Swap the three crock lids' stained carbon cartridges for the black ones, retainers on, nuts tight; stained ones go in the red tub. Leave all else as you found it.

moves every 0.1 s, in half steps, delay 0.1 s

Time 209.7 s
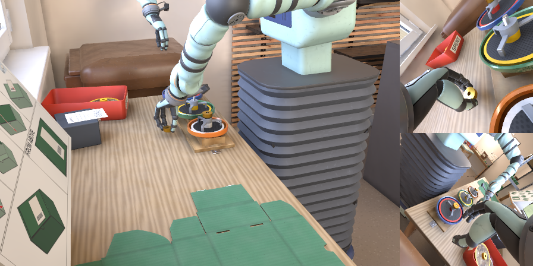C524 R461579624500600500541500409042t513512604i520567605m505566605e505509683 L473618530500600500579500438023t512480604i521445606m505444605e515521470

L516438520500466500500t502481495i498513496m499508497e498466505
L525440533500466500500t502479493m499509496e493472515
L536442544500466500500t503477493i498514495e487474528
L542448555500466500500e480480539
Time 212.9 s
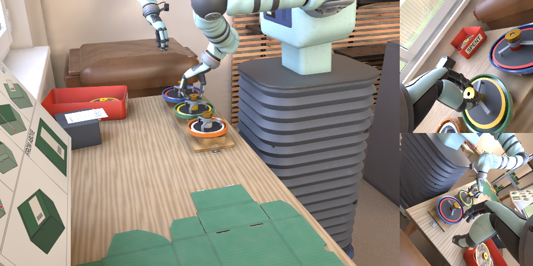C524 R462579624500600500541500409042t513512604i520567605m505566605e505509683 L492604557500600500600500508021t513480605i522447606m504445604e506523495

L504500499500596500500
L504500499500600500500e512456459
L503498497502600499500
L501498497502598499500
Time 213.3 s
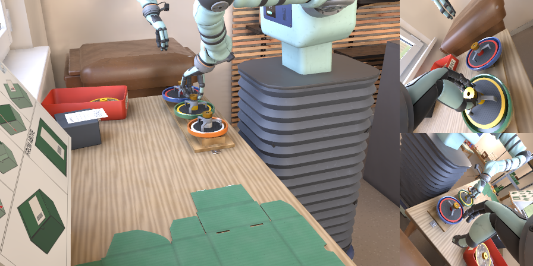C524 R462579624500600500541500409042t513512604i520567605m505566605e505509683 L492604557500600500575500433021t513480605i522447606m504445604e509516483

L502500499500598500500
L502498499500598500500
L501498497500598500500e489468568
L501500497500598500500
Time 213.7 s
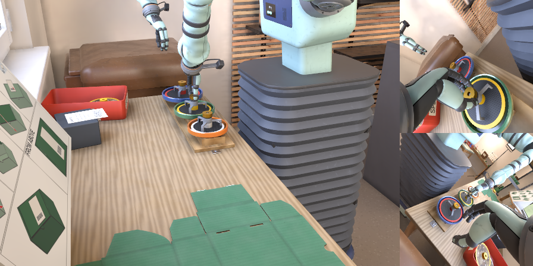C524 R462579624500600500541500409042t513512604i520567605m505566605e505509683 L492604557499600501509501400021t514480605i522447606m504446604e508504490

L501498497500598500500
L501498497500598500500
L502498499500598500500i496514495e490540547
L502498499498598501500e492554531
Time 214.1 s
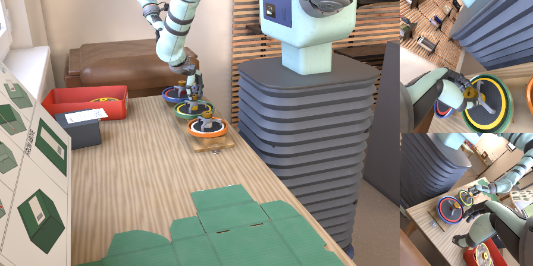C524 R462579624500600500541500409042t513512604i520567605m505566605e505509683 L492604557500600501447501416021t514480605i522446606m504446604e506504503

L501500497498598501500t500477493m501507498e495554538
L499500498498594501500
L500498500498578501500
L500498500500558500500t499483495i498511497m500506498
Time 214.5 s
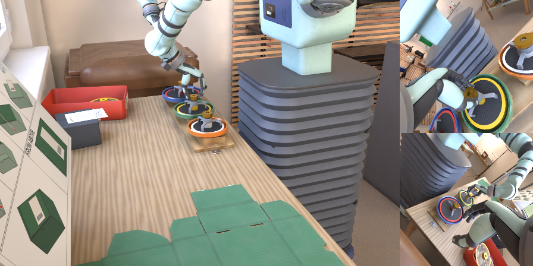C524 R462579624500600500541500409042t513512604i520567605m505566605e505509683 L492604557500600500402500480022t514479605i520445606m505445605e505514512

L502498499500534500500t500494499i499504499m500502499e504510522
L502496499501514502500t500501500i500500499m499500500
L502496499501500502500t500502500i500499500m500499500
L502496499498488501500t499502500i500499500m500498500
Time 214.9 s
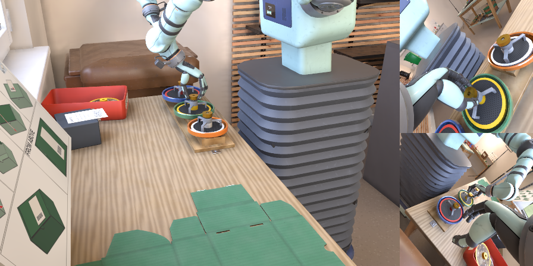C524 R461579624500600500541500409042t513512604i520567605m505566605e505509682 L492604557500600501400500501024t515480605i521443606m504444605e505515517

L502496499500470500500t500503500i499499500m500498500
L502498499500452500500t499505500i499494500m500495500
L503498497500428500500i499492499m500493500
L503498497500406500500t499503500m501495500
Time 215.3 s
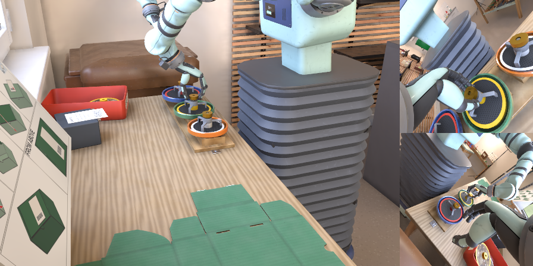C524 R461579624500600500541500409042t513512604i520567605m505566605e505509683 L492604557500600500404500472032t514484605i520439606m504440605e505515512

L504496499500398500500t499501500i500497499
L504496499502396499500i501500500
L504496499503396501500t499500500i500501500
L504496500501396502500
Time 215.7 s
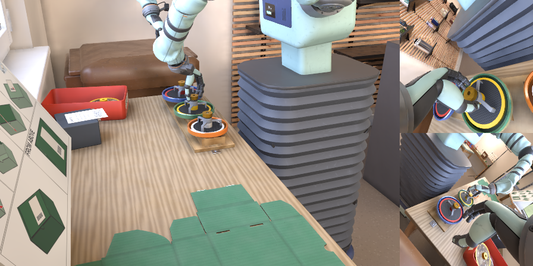C524 R462579624500600500541500409042t513512604i520567605m505566605e505509683 L492604557500600500451500413038t513486605i520435605m505436605e506512495

L503496501500396500500
L502496499502396499500
L502496499502396499500
L502498499500398500500
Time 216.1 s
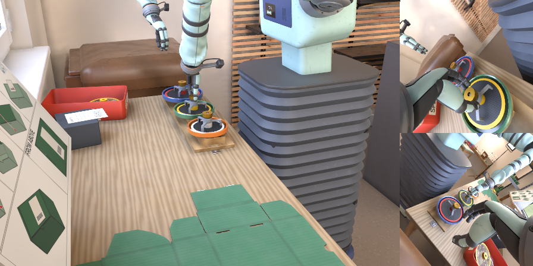C524 R462579624500600500541500409042t513512604i520567605m505566605e505509683 L492604558501600501530500404038t513486605i520435605m505436605e508502491

L501498497499398503500
L501498497499396503500
L502498499498396501500
L503498501498400501500t500497500i500502500m500503500e488552526
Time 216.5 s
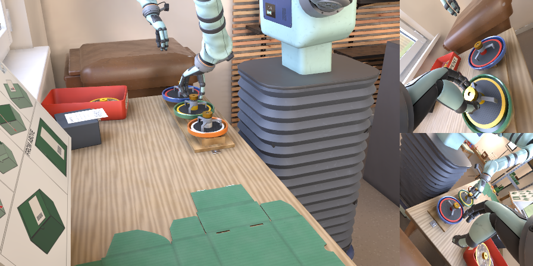C524 R462579624500600500541500409042t513512604i520567605m505566605e505509683 L492604557501600501589500455038t513486605i520435605m505436605e507501500

L503498501499412503500t500494500i500505500m500505500e489576500
L504498499501426502500m500505500e493580494
L504498499500450500500t500495500i500505500m500505500e498566490
L503498501500472500500t500495500i500505500m500505500e500546496
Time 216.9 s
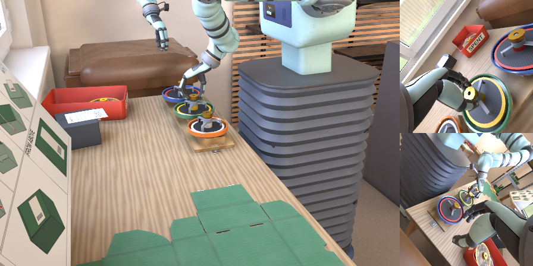C524 R461579624500600500541500409042t513512604i520567605m505566605e505509682 L492604557500600501599500516028t513481605i520440605m505441605e505514502

L503498501499488503500t500500499i500505500m500505500
Lt500498500i501500500m500501500
L503498501500500500500t501490498i500503499m500504498
Lt502481495i499506498m500507497
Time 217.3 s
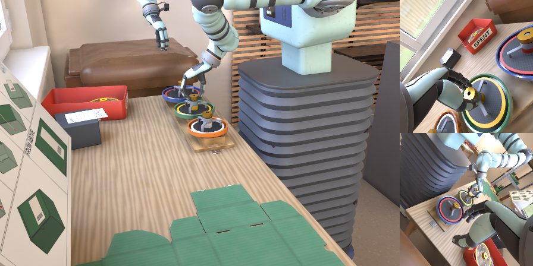C524 R461579624500600500541500409042t513512604i520567605m505566605e505509682 L492604557500600500597500524025t512480605i520442605m505443606e505520501

Lt503477492i498510497m499511495
hold
L500496500500502500500t504478493i499510497m499512496
L500496500500522500500m500511496
L502496499500546500500
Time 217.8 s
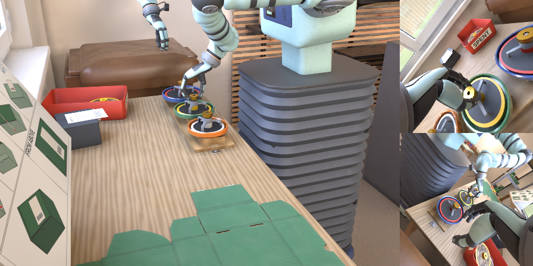C524 R462579624500600500541500409042t513512604i520567605m505566605e505509682 L492604557500600500597500524022t512478604i520443605m504443605e505520501

L502498499502568499500
L502498499502588499500e513486433
L502496499501596502500
L502496499501598502500e513460461
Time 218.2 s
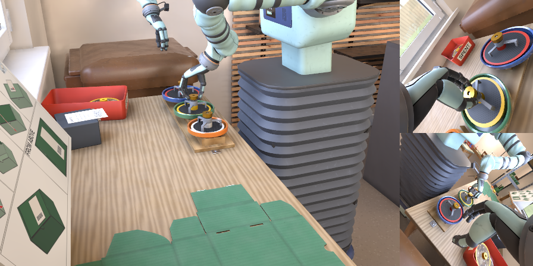C524 R462579624500600500541500409042t513512604i520567605m505566605e505509683 L492604557501600500597499474022t514478604i520443605m504444605e507519489

L503496501502598499500
L503498501502598499500
L503496501500596500500
L503496501500596500500
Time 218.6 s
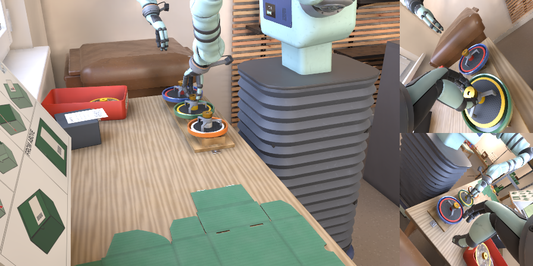C524 R461579624500600500541500409042t513512604i520567605m505566605e505509683 L492604557500600500553500415022t514478604i520443605m505444605e509509484

L503496501500596500500
L503496501499598498500t500478493e490488566
L502496499499598498500
L502498499500596500500
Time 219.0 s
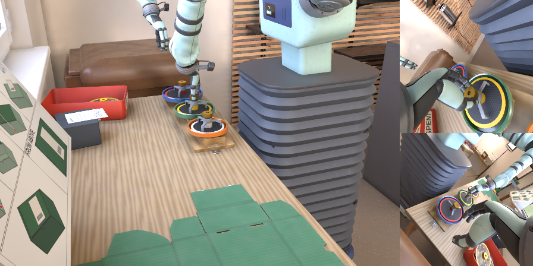C524 R461579624500600500541500409042t513512604i520567605m505566605e505509683 L492604557499600500490500401022t515479605i520443605m505445605e507502497

L503496501500596500500e491538544
L503496501500596500500e492556529
L502498499498596501500t498478493e494554536
L502498499498592501500
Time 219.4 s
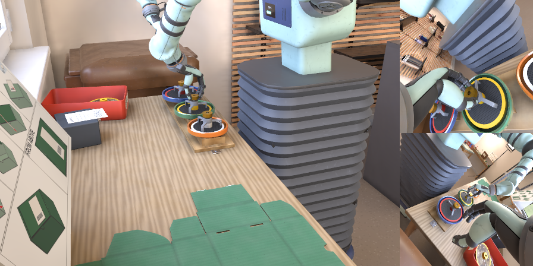C524 R461579624500600500541500409042t513512604i520567605m505566605e505509683 L492604557500600501419501442022t515478604i520443605m505444605e505510506

L503496501500576500500
L503496501500556500500t499484495i498508498m500508497e504518539
L503498501500532500500t500495499i499503500m500503499
L503498501501512502500t500501500i500499500m500499500
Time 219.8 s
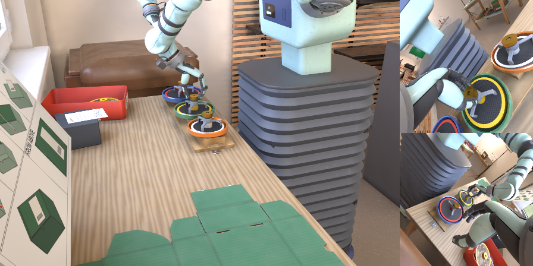C524 R462579624500600500541500409042t513512604i520567605m505566605e505509683 L492604557500600500400500496022t514478604i520443605m505444605e505515516

L503496501501498502500t500502500m500499500
L502496499500488500500t500502500i500499500m500498500
L502498499500472500500t500502500i500498500m500498500
L502498499500452500500t500506500i500494500m500495500
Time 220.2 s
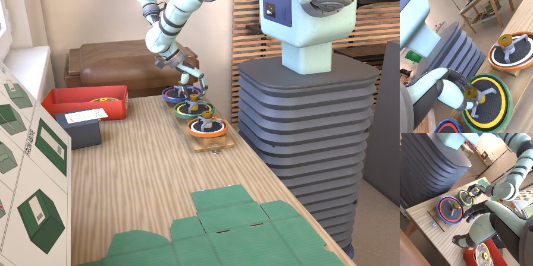C524 R462579624500600500541500409042t513512604i520567605m505566605e505509682 L492604557500600500400500498026t514480605i521441605m504442605e505515516

L504498499500426500500t499505500i500493500m501495500
L504498499500406500500i500496500
L503496497500398500500i499500500
L503496497500396500500
